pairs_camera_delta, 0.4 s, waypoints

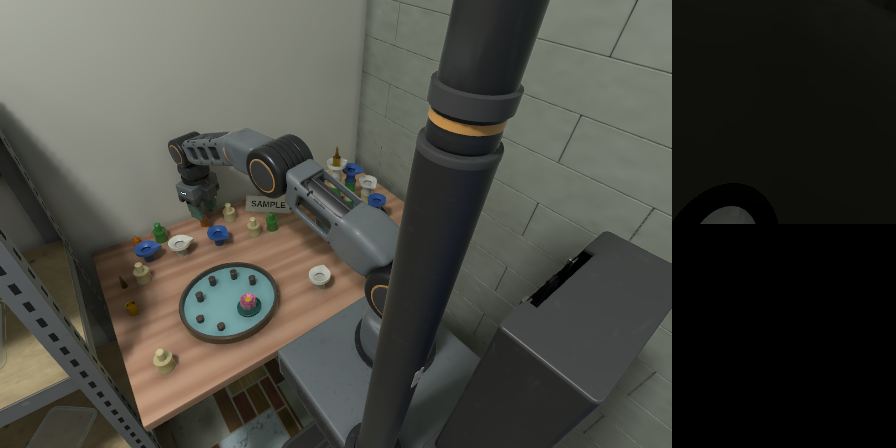R -365 -39 1021, -4 76 65, 46 -57 68, 39. Base. Camera 704, 4 -76 -65

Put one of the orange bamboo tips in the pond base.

position x=-2 y=+25 z=+22 grip=-24 | base forward=+0 left=+0 turn_left=+0.0
